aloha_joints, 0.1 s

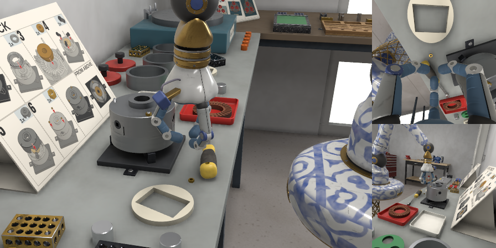R joints -17 11 -1 123 -3 44 65, 414 92 82, 4 -3 -100, 68 -73 5, 19, tips 0 -18 133, 15 9 132, -15 9 132. Torso joints 450. Base. Camera 264 733 426, 21 -88 -42, -97 -24 0
[-0.296, 0.199, -0.016, 2.146, -0.056, 0.772, 1.141, 0.14, 0.000, -0.018, 0.133, 0.015, 0.009, 0.132, -0.015, 0.009, 0.132, 0.450, 0.000, 0.000, 0.000]

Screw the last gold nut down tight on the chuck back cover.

[-0.225, 0.266, 0.044, 2.179, -0.026, 0.690, 0.755, 0.14, 0.000, -0.018, 0.133, 0.016, 0.009, 0.132, -0.015, 0.009, 0.132, 0.450, 0.000, 0.000, 0.000]
